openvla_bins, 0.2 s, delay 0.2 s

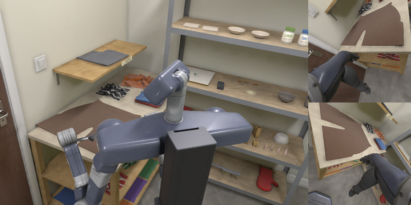R -68 201 1374, -7 86 51, -30 -50 81, 96, tips 15 -12 123, 21 106 124, 4 106 125, -13 107 122, -28 104 102. L -390 264 1269, -7 86 51, 30 50 -81, 96, tips 15 12 123, 21 -106 124, 4 -106 125, -13 -107 122, -28 -104 102. Base. Camera 1837, 7 -86 -50

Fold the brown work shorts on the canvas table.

128 128 128 128 128 128 255 128 128 128 128 128 128 128 128 128 128 128 128 128 128 128 128 128 128 128 128 128 255 128 128 128 128 128 128 128 128 128 128 128 128 128 128 128 150 85 150
